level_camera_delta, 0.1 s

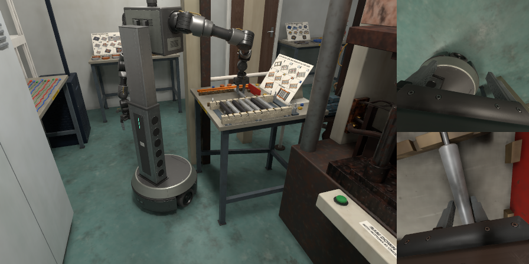R 309 660 1823, 0 100 0, 96 1 26, 36. L -631 987 1938, 0 100 0, 49 0 87, 110. Base. Camera 1549, -1 48 88, 100 2 0

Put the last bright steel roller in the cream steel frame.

R500505500500500500500 L500500500 B500500500
